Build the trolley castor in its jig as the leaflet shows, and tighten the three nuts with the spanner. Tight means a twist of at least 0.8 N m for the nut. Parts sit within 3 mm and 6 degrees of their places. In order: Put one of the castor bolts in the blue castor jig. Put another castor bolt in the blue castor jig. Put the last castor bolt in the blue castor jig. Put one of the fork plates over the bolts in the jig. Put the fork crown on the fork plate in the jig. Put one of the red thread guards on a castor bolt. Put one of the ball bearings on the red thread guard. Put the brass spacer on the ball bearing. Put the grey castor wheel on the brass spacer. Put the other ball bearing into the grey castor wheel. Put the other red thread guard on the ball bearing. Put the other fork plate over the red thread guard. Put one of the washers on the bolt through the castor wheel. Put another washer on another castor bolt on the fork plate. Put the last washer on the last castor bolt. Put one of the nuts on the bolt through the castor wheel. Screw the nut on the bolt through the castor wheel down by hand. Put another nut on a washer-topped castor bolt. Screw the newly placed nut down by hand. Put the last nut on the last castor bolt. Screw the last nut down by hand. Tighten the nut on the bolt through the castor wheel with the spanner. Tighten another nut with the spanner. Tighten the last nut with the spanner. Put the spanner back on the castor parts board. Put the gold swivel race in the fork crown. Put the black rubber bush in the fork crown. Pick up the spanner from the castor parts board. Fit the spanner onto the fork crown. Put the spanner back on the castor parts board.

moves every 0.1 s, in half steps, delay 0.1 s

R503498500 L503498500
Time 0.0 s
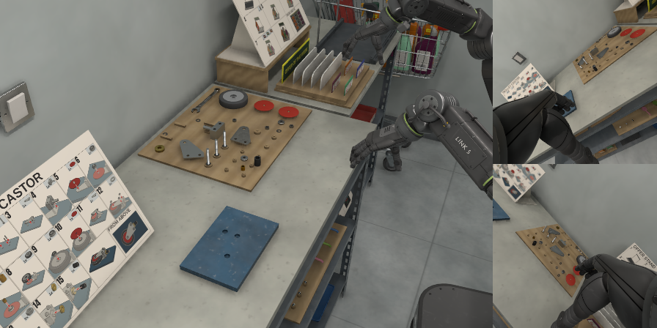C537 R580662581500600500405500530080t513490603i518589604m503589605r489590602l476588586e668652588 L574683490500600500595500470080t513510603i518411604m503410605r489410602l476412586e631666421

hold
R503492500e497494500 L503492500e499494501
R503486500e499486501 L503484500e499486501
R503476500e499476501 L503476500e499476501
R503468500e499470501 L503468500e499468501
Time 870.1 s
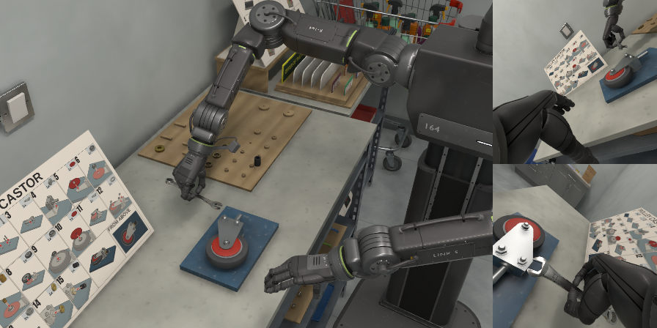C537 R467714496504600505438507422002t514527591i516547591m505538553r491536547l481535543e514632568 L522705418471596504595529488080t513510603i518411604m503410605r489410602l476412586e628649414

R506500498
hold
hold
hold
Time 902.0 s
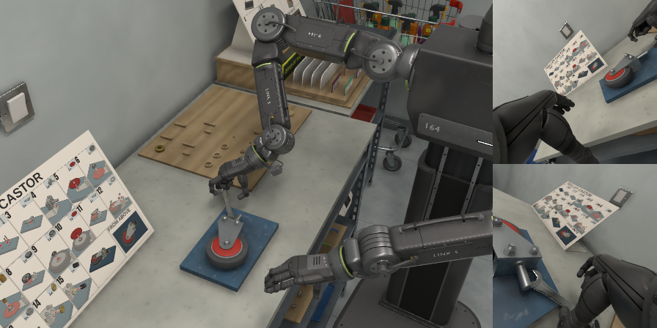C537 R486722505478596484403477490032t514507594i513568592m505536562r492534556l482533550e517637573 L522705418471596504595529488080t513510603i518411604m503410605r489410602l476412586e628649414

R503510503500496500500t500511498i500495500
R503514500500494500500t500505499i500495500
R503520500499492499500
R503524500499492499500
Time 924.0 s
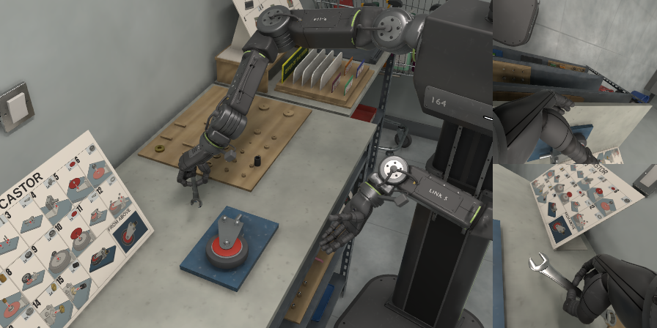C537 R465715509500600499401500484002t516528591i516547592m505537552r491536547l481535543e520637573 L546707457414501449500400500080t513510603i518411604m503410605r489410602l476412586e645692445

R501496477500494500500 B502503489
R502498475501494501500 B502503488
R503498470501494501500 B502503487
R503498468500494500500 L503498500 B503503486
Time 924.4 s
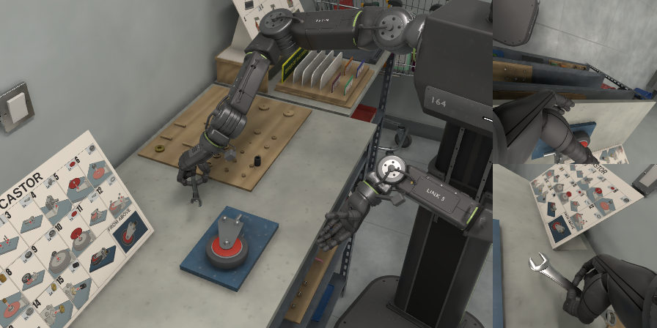C537 R465715510500600500401500484002t516528591i516547592m505537552r491536547l481535543e522639574 L544707459412501452500400500080t513510603i518411604m503410605r489410602l476412586e643692444

R502498466499494501500 B503503485
R502498463499492501500 B502503484
R502498463500492500500 B502504483
R504496462500492500500t501512493 B503504482
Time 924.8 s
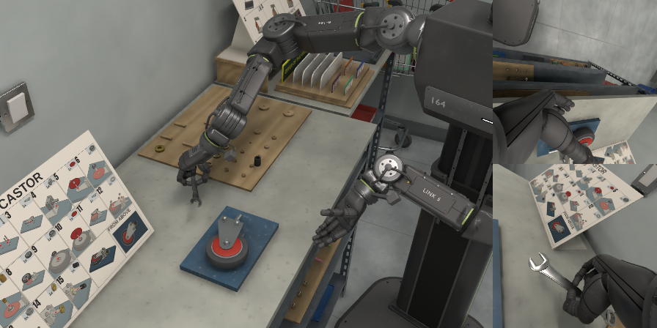C537 R465716510500600500401500484002t516528591i516547592m505537552r491536547l481535543e524642574 L542707462410501457500400500080t513510603i518411604m503410605r489410602l476412586e640692442

R504496459500492500500 B503504482
R501498456500490500500 B503504481
R501498456499490501500 B504504480
R501496456499490501500 B504504480
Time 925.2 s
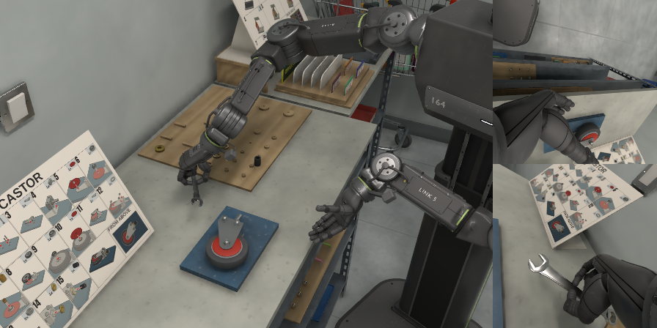C537 R465715510500600500401500485002t515528591i516547592m505537552r491536547l481535543e527646574 L539707465408501462500400500080t513510603i518411604m503410605r489410602l476412586e636692440

R501498453500490500500 B503505479
R502496451500490500500 B503505478
R503496449500488500500 B504505478
R502496448500488503500 B504505478
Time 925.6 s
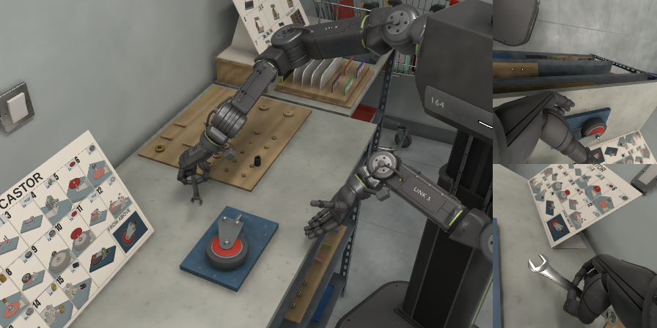C537 R465715511500600500401500485002t515528591i516547592m505537552r491536547l481535543e530649574 L537707469405500468500400500080t513510603i518411604m503410605r489410602l476412586e632692438

R502498448500490503500 B504505477
R502498448500490500500 B504505477
R503498446500488500500 B504505476
R502496445500488500500 B504505476
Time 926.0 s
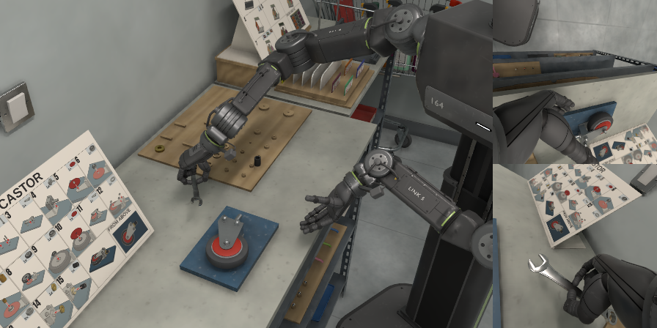C537 R465715511500600500401500485002t515528591i516547592m505537552r491536547l481535543e533652573 L534707474403501475500400500080t513510603i518411604m503410605r489410602l476412586e627692435

R502496445499488501500 B504505476
R501496443499488501500 B504505475
R502498445500488500500 B504505475
R501498443500488500500 B504506475
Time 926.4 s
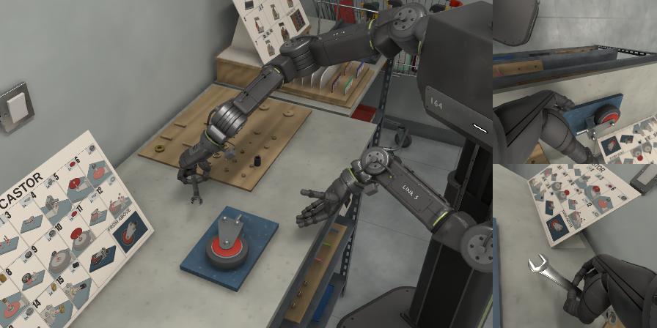C537 R465715512500600500401500485002t515528591i516547592m505537552r491536547l481535543e536655572 L532707479402501482500400500080t513510603i518411604m503410605r489410602l476412586e622692434

R502498442500488500500 B504506475
R502496442499488501500 B504505475
R502496442499488501500 B504505475
R502498445500488500500e484504464 B505506475
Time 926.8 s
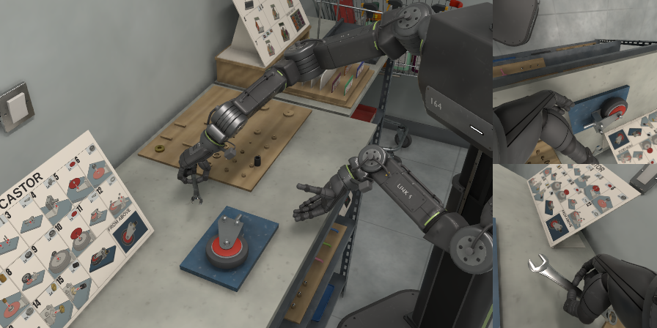C537 R465715512500600499401500485002t515528591i516547592m505537552r491536547l481535543e539657570 L530707484401501490500400500080t513510603i518411604m503410605r489410602l476412586e616692432

R502498442501488501500 B505506476
R502496442501488501500 B504505476
R502496442500488500500 B504505476
R502496448499488501500 B504505476
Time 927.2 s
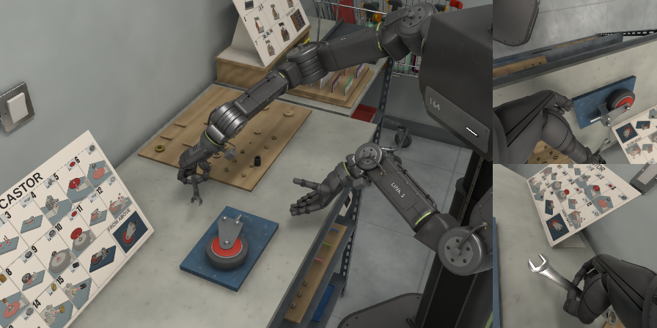C537 R465715512500600500401500486002t515528591i516547592m505537552r491536547l481535543e541659569 L529707489400501497499400500080t513510603i518411604m503410605r489410602l476412586e611692431

R501498446499488501500 B504505476
R501498446500488500500 B504505476
R502496445500488500500 B504505477
R502496448500490500500 B504505477
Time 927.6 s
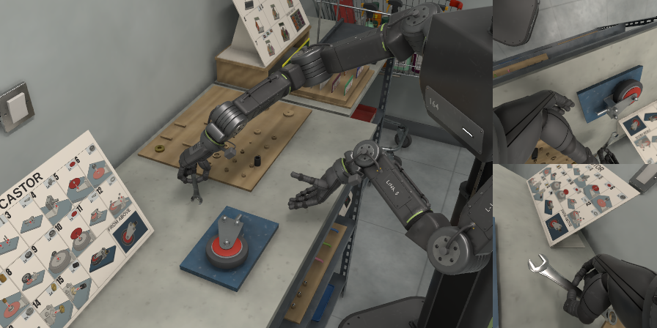C537 R465715512500600499401500485002t515528591i516547592m505537552r491536547l481535543e543660567 L528707495400501504499400500080t513510603i518411604m503410605r489410602l476412586e605692431

R502498448500490500500 B503505478
R502498451500490500500 B503505479
R502496451501490501500 B504504479
R502496451501490501500 B504504479
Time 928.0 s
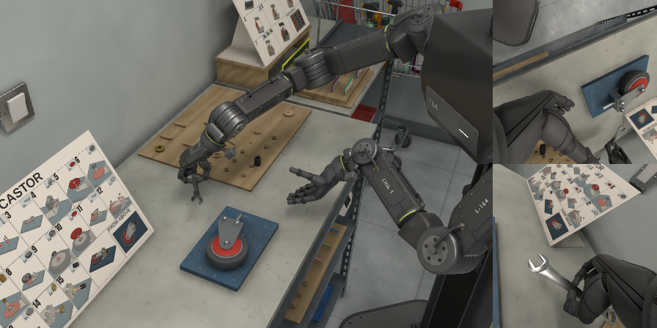C537 R465715512500600499401500486002t515528591i516547592m505537552r491536547l481535543e545661565 L527707499401500511500400500080t513510603i518411604m503410605r489410602l476412586e600692430

R500498455500490500500 B503504480
R501498456499490501500 B503504481
R503496458499490501500 B503504482
R503496458500492500500 B503504483
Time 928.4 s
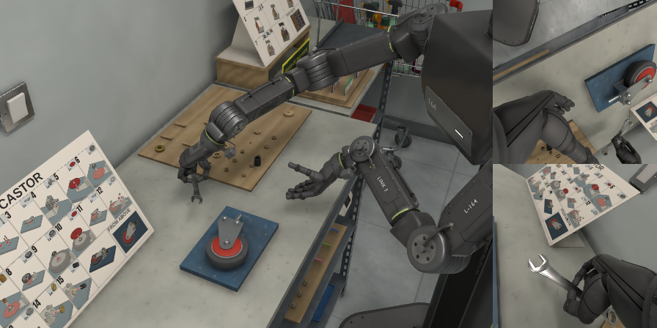C537 R465715513500600499401500486002t515528591i516547592m505537552r491536547l481535543e547661563 L527707504401501517499400500080t513510603i518411604m503410605r489410602l476412586e595692431

R501496459500492500500e486494475 B503504483
R501498462500492500500 B503504484
R501498465500492500500 B502503485
R502496466500494500500 B502503486
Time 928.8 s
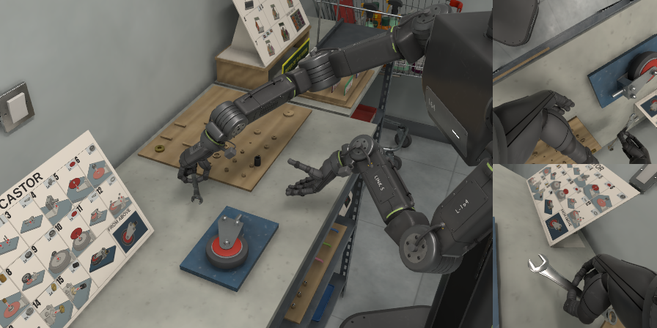C537 R465715512500600499401500486002t515528591i516547592m505537552r491536547l481535543e548661562 L527707507402501522499400500080t513510603i518411604m503410605r489410602l476412586e591692431

R502496469500494500500 B502503486
R502498472500494500500 B502503487
R500498470500494500500 B502502489
R502498475501494501500 B502502490
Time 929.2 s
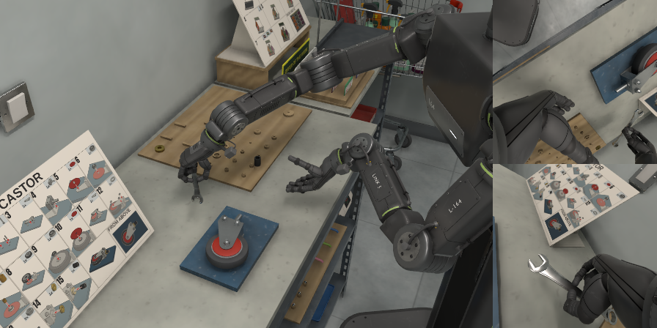C537 R465715513500600499401500486002t515528591i516547592m505537552r491536547l481535543e549661561 L527707511403500526499400500080t513510603i518411604m503410605r489410602l476412586e588692432

R501498477 B502502491
R503498479500496500500 B501502491
R501496480500496500500 B501502492
R502496485 B501502494
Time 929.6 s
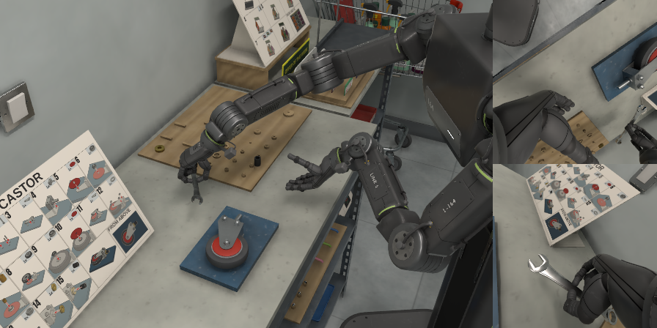C537 R465716513500600500401500486002t515528591i516547592m505537552r491536547l481535543e550661559 L527707513404501529499400500080t513510603i518411604m503410605r489410602l476412586e586692432

R501496486 B501501495
R502498487500498500500 B501501496
R502498490 B501501497
hold
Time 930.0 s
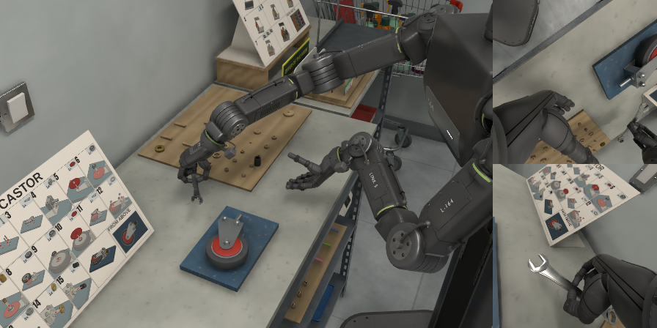C537 R465715512500600500401500486002t515528591i516547592m505537552r491536547l481535543e550661559 L527707514405501530499400500080t513510603i518411604m503410605r489410602l476412586e585692432

hold
hold
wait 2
Li501500500r500513501l500504502
Li502500500m501500500r500537494l502524506
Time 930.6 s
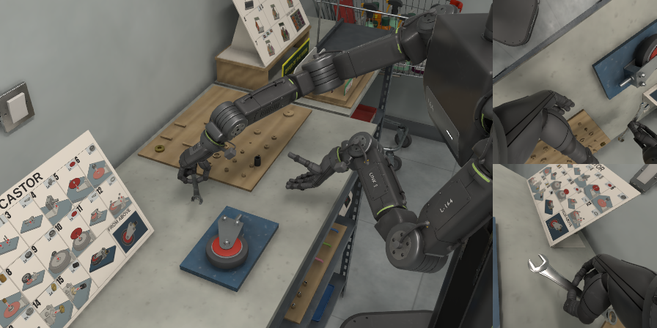C537 R465715512500600500401500486002t515528591i516547592m505537552r491536547l481535543e550661558 L527707514405501530499400500080t513510603i518411604m503410605r489410602l476412586e585692432

Lm502500500r502552471l505549493
Lr502539456l506549469
Ll504526462
Lr501503485l501505473
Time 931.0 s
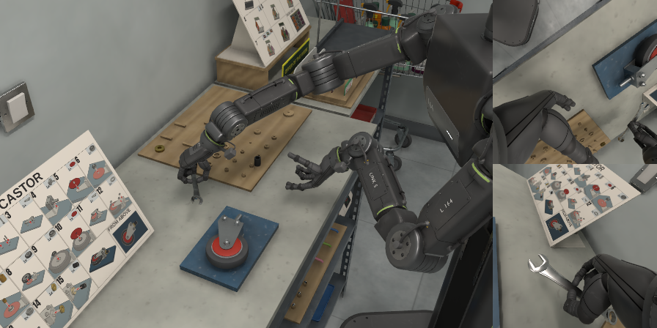C537 R465715512500600500401500486002t515528591i516547592m505537552r491536547l481535543e550661558 L527707514405501530499400500080t513510603i520411604m505410605r491464574l481462578e585692432

Lr500500497
Lt500499500i500504501m500502500r500500496l500500496
R511498498499504499500 L501500499t500493501i500510501m500507500
R521498497499508496500 L499502499t500488501i500514501m500512500l500500499
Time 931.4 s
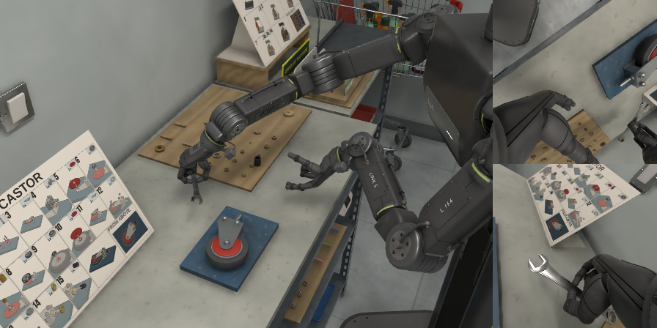C537 R465715512500600500401500486002t515528591i516547592m505537552r491536547l481535543e550661558 L527707514405501530499400500080t513510603i520412605m505411605r492467558l482467551e585692432

R534500496499512493500 L497506500500502500500t500485501i500512500m500512500
R544500496498514491500 L497508500t500488500i500511500m500512500
R553502493496518490500 L497510500500502500500t500488500i500511500m500512500
R558502494497520487500 L497512500500502500500t500487500i500511500m500512500
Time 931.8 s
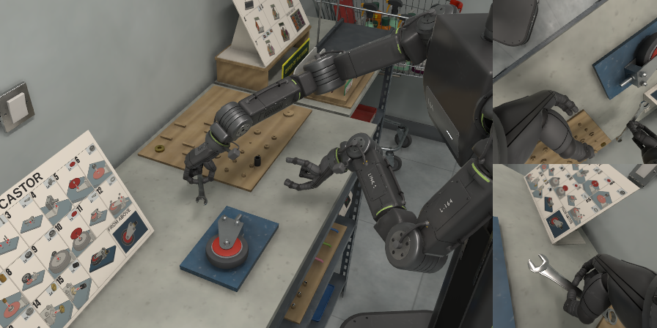C537 R470716512503600499400503492002t515528591i516547592m505537552r491536547l481535543e552662560 L527708514405501531499400500055t513495605i520429605m505425605r492467556l482467550e585692432

R564502494495522486500 L496512501500504500500t500488500i500505500m500512500
R568502493494524484500 L494512500t500497500i500506500m500505500
R571502496494526484500 L494512500500504500500t500497500m500504500
R573502495495526483500e514504519 L493514501500504500500t500496499i500503499m500503499
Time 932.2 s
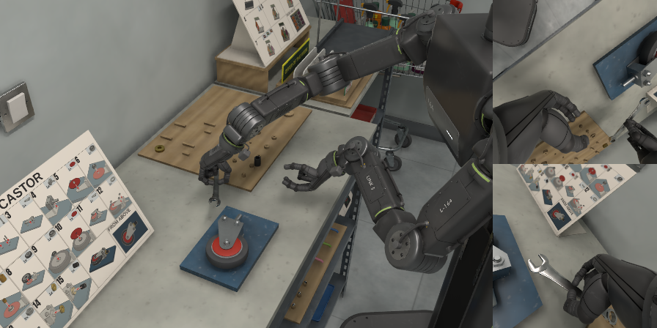C537 R479716511509599495401510503002t515528591i516547592m505537552r491536547l481535543e555665564 L526710514405501532499400500031t513482605i520438606m505439605r492467556l482467550e584691432

R573502495495526483500e506490524 L494514500500504500500t499500500i500501500m500501500
R573500495495524483500e497478527 L494514500501504501500t500497500i500502500m500502500
R571500493495524483500e496476525 L496514498t501490498i500506499m500505499r500500498l500500498
R570502492497524484500e496478520 L496512498500504500500t500499500i500499500m500501500r500499500l501500500
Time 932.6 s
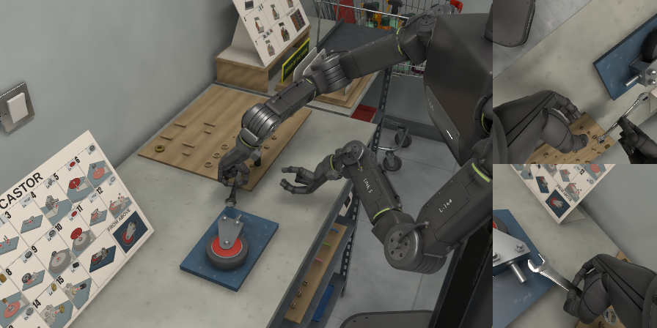C537 R494717510518598489404520520002t515528591i516547592m505537552r491536547l481535543e557665568 L524713515406500535500400500026t512481604i520442605m505441605r492467556l482467550e584691431

R563502493495522486500e493474517 L496510498m500498500l500500501
R557502492497520487500e489468515 L494510500r500500501l500500501
R549500495497516487500e488468513 L496510498500502500500
R541500495498514489500e488472511 L497508500t500501500
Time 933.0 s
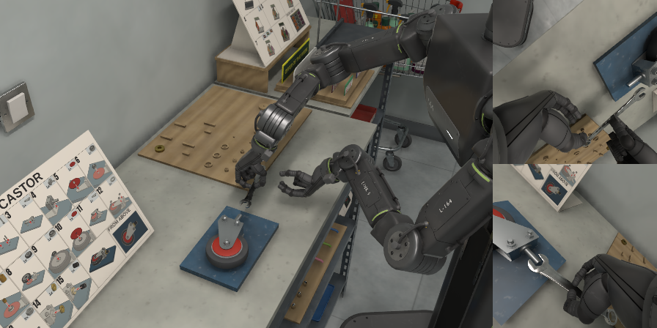C537 R505717509524596483410529532002t515528591i516547592m505537552r491536547l481535543e557660572 L523716515407500536500400500024t513479604i520441605m505442605r492466556l482467550e583691431

R527498497e493480507
R514498498
hold
hold
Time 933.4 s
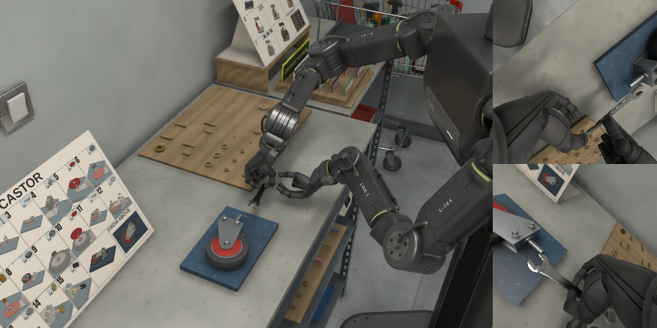C537 R510717508528594481413533537002t515528591i516547592m505537552r491536547l481535543e555657574 L522717515407500537500400500026t512479604i520441605m505441605r492466556l482467550e583691431

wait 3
R501498499
hold
hold
L496500501
L489500502
L483498505
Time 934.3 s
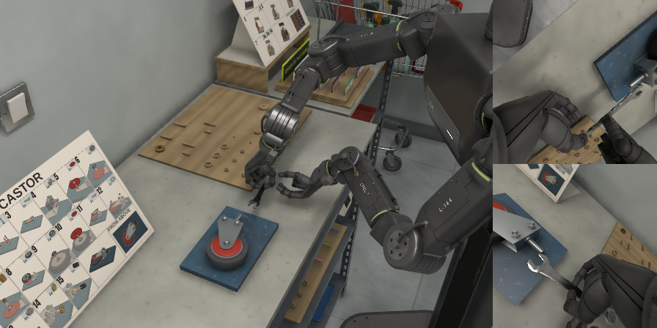C537 R510717508528594481413533537002t515528591i516547592m505537552r491536547l481535543e555657574 L522717515407500537500400500026t512480604i520441605m505441605r492466556l482467550e583691431

L478496506
L476496506
R501498499 L474498504
L478498506
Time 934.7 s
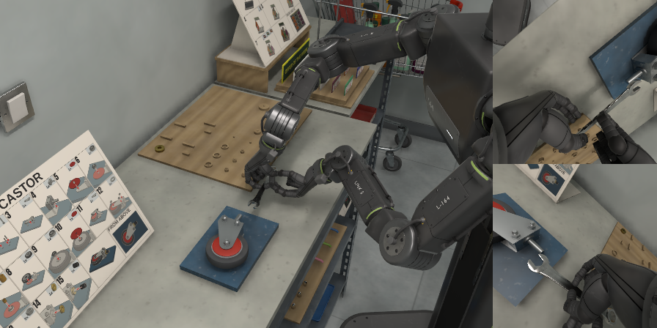C537 R510717508528594481413533537002t515528591i516547592m505537552r491536547l481535543e555657574 L518717516407500537500400500026t512480604i520441605m505441605r492466556l482467550e581690433

L483500505
L489498502
hold
hold
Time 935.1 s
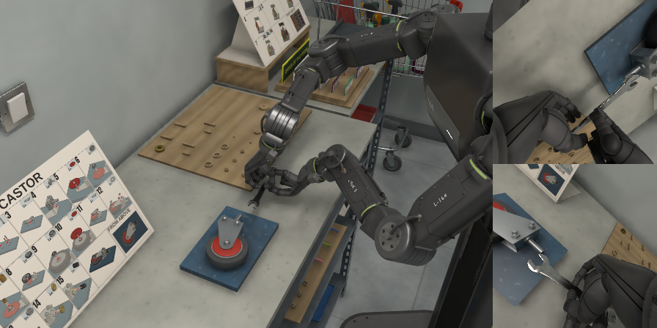C537 R510717508528594481413533537002t515528591i516547592m505537552r491536547l481535543e555657574 L514717517407500537500400500026t512480604i520441605m505441605r492466556l482467550e579688434

hold
Lt500498500i500503500m500502500
Lt500495500i500505500m500504500
Li500505500m500504500
Lt500496500i500505500m500504500
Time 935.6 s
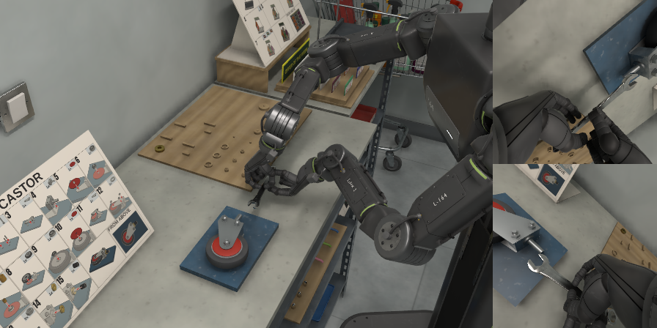C537 R510717508528594481413533537002t515528591i516547592m505537552r491536547l481535543e555657574 L514717517407500537500400500022t513478604i520444605m505443605r492466556l482467550e579688434

Lt500496500i500505500m500504500
Lt500496500i500505500m500504500
Lt500496500i500506500m500504500
Lt500496500i500506500m500504500
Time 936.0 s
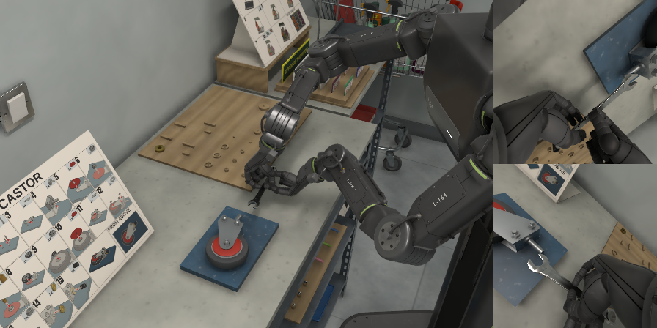C537 R510717508528594481413533537002t515528591i516547592m505537552r491536547l481535543e555657574 L514717517407500537500400500011t513472604i520450606m505448605r492466556l482467550e579688434

Lt500496500i500506500m500504500
Lt500496500i500505499m500504500
Lt500501500i500502499m500505500
Lm500505500
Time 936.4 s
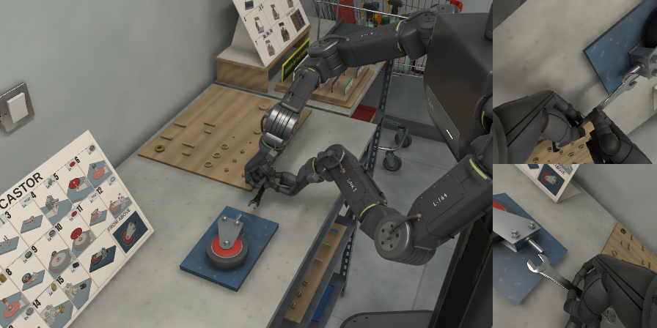C537 R510717508528594481413533537002t515528591i516547592m505537552r491536547l481535543e555656574 L514717517407500537499400500002t513469605i520455606m505453605r492466556l482467550e579688434

Lt500493498i499505499m500501499
Lt502480493i498509497m500504497r500500498l500500498
Lt503471487i496514494m499509494l501500498
Lt504471485i495516492m499512493r500500497l501500498
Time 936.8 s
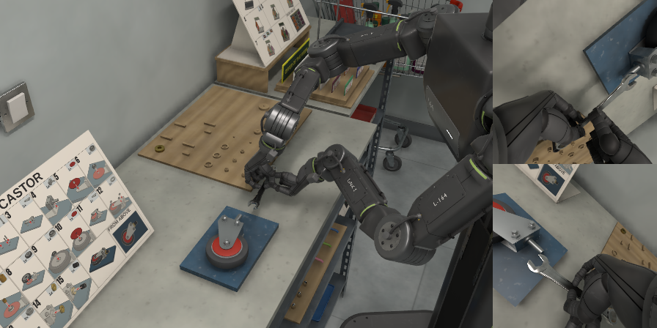C537 R510717508528594481413533537002t515528591i516547592m505537552r491536547l481535543e555656574 L514717517407500537499400500000t513468604i521456606m505455605r492467555l482467550e579688434

Rt502509495i501494497 Li495517492l501499498
Rt501503498i500498499 Lm500512493r500500498
Rt500499500i500501500 Lr500500498l500500498
Rt500499500 Lr500500498l500500498
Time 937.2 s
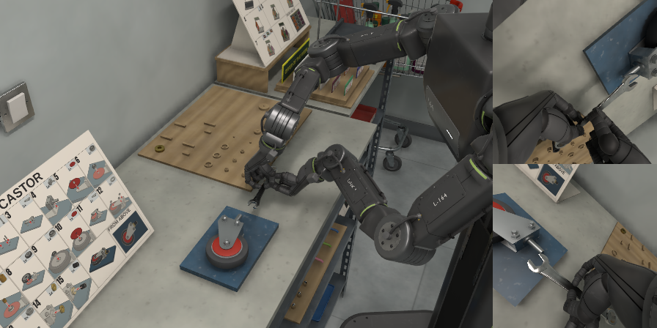C537 R510717508528594481413533537002t515528591i516547592m505537552r491536547l481535543e555657574 L514717517407501537499400500000t512467604i520456606m503456605r492467552l483467547e579688434

Rt500498499i500502500
Rt500497500i500503500 Lr500500498l500500498
Rt500494500i499507500m500500502r500499501l500500501
Rt499493501i498510500m500499505l501499503
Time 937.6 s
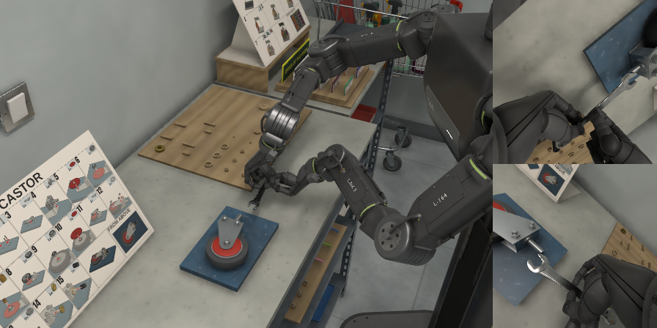C537 R510717508528594481413533537005t515525591i516550592m505537552r491536547l481535543e555656574 L514717517407500537499400500000t514467604i520456606m508456604r492467550l482467545e579688434

Rt499496500i498507500m500500505r500498505 Lr500499498l500499499
Rm500500505r500499503l501498503
Rm500500505r500499506l501498503
hold
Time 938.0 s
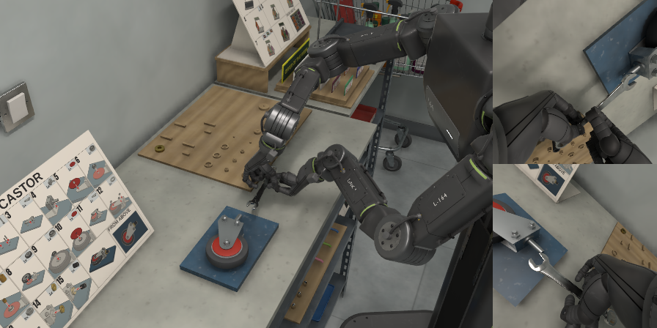C537 R510717508528594481413533537015t515520591i514559592m505537558r492534551l482533546e555656574 L514717517407500537499400500000t514467604i520456606m507456604r492466548l482466543e579688434

hold
R501490499m500500501l500501501 Lr500499499l500499500
R500478500r500500501e491480505
R499464501e485466508
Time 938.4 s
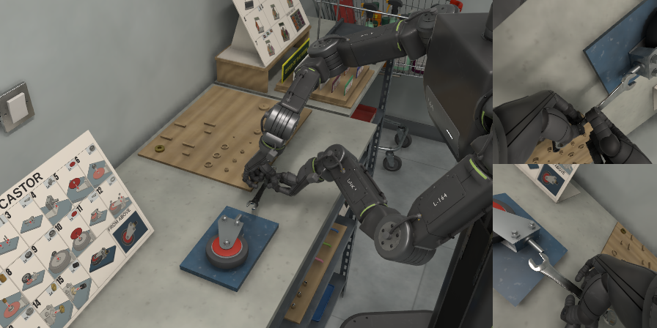C537 R510717508528594481413533537015t514520591i514559592m505537562r492534555l482532549e555656574 L514717517407500537499400500000t514467604i520456606m507456604r492465547l482465543e579688434

R494454500500494503500l500500501e481454509
R480446496502484509500e477442507
R463442495503472513500e474436501
R444452491505464517500e475448493
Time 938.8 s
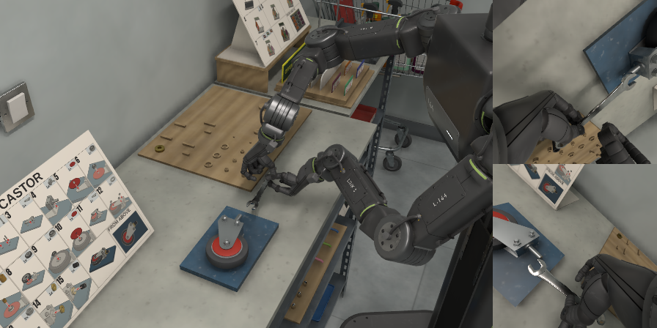C537 R508710509527595482411531534015t514520591i514559592m505537562r492534555l482532550e552649575 L514717517407500537499400500000t514467604i520456606m507456604r492465547l482465543e579689434

R427466490506460519500e478466484
R420480488506460519500e480482478
R417486488504460520500e483486478
R417490485504458520500
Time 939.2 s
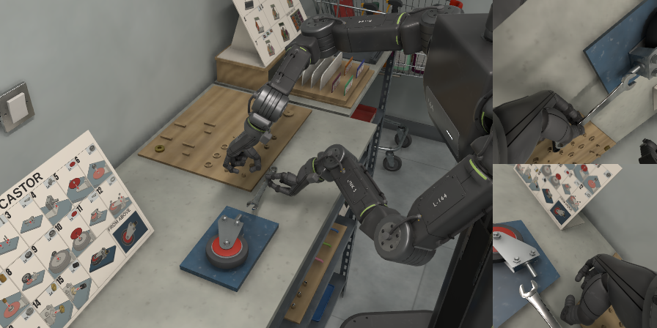C537 R496704507520598490403521513015t514520591i514559592m505537562r492534555l482532550e548642573 L514717517407500537499400500000t514467604i520456606m507456604r492465547l482465543e579689434

R416492486503458521500
R419494486504460520500
R421494487504462520500
R430494487504464520500
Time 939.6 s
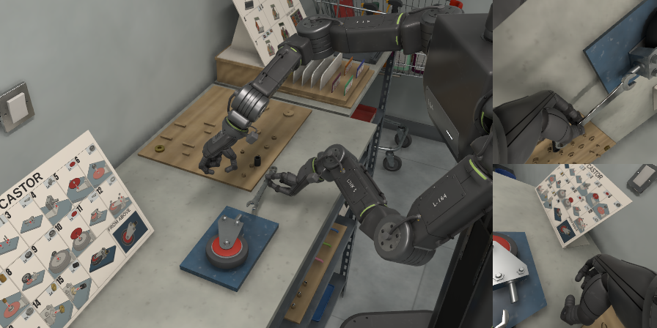C537 R481702505511599497401510489015t514520591i514559592m505537562r492534555l482532550e545640568 L514717517407500537499400500000t514467604i520456606m507456604r492465547l482465543e579689434

R440494489503470519500
R452496494501480513500
R465496494501490507500
R480498496
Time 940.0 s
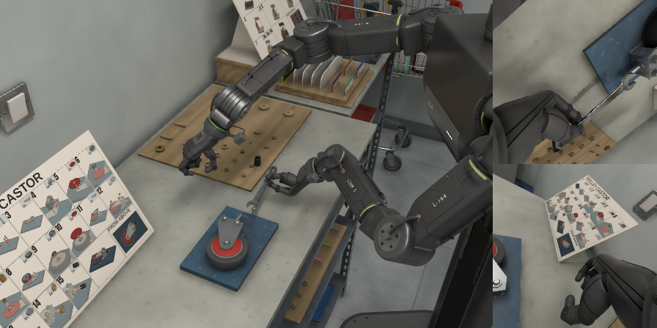C537 R469702504501600500405501470015t514520591i514559592m505537562r492534555l482532550e543641563 L514717517407500537499400500000t514467604i520456606m507456604r492465547l482465543e579689434

hold
hold
hold
R507498496500498500500 L502500490499504501500
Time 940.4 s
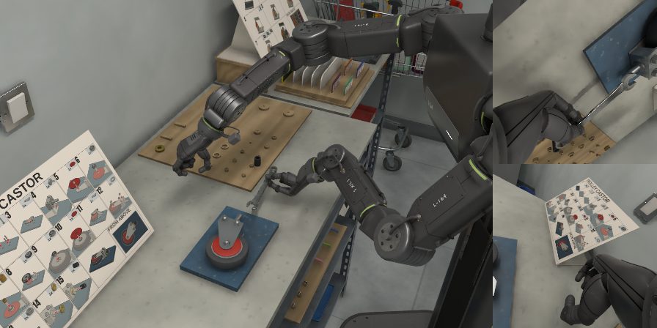C537 R466702503500600500405500469015t514520591i514559592m505537562r492534555l482532550e542641561 L514717517407500537499400500000t514467604i520456606m507456604r492465547l482465543e579689434

R510498494500496500500 L501500483499512501500t503473486m497513492r499499500
R515496490500492500500 L500500473499520501500
R518496487500490500500 L501500467499524501500i495517492m498512493
R522494486500490500500 L498502462499528501500m500511494
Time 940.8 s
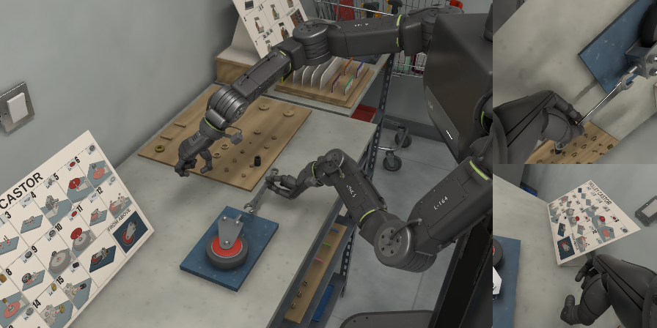C537 R468701502500600500406500466015t514520591i514559592m505537562r492534555l482532550e542641561 L514717514410500544500400501000t513467604i520456606m504456604r491464547l482465543e578688430

R524492484500488500500 L497502460497532500500
R526492485500488500500e501492507 L498502459497534500500m501510495
R526492485500488500500 L498500459497534500500m503508496
R525492486500488500500 L497500460497532500500
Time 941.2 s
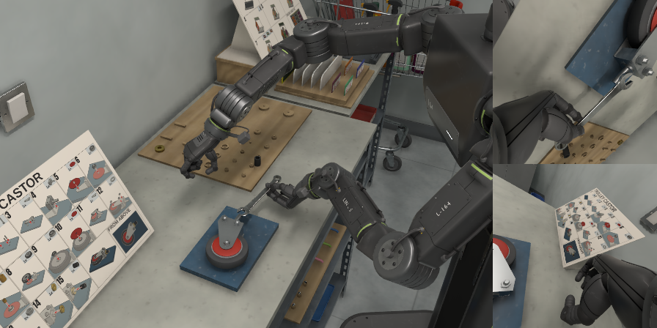C537 R471700500500600500409500459015t514520591i514559592m505537562r492534555l482532550e543640563 L514718508420501560500400502000t513467604i521456606m501456604r491464547l482465543e575685417

R522494489500490500500 L497500463497530500500m503510495
R518494490500492500500 L498502470497526500500t503473487m500512493
R516496491500492500500 L497502476499520501500
L500500484499514501500m496513492
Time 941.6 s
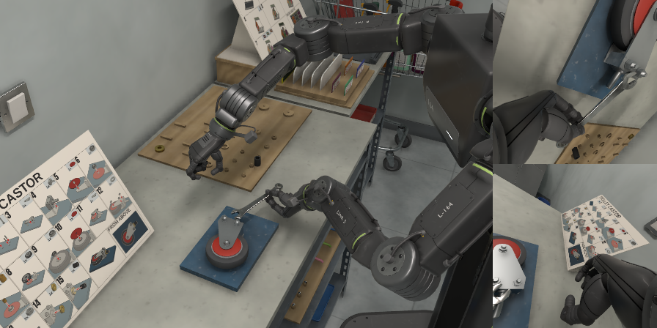C537 R475700498500600500411500454015t514520591i514559592m505537562r492534555l482532550e543639565 L514718503432502573501400504000t514467604i521456606m508456605r491464547l482465543e571678407

R507498496
hold
L501498499500500500500
hold
R503498500
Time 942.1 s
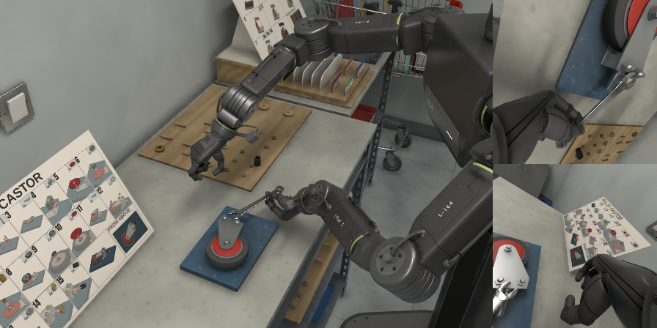C537 R475699497500600500412500452015t514520591i514559592m505537562r492534555l482532550e543639565 L513718501435503576501400504000t514467604i521456606m507456605r491464547l482465543e569676404

L500498500
L499498501
L497498503499502499500
L496498501500502497500
L494498500
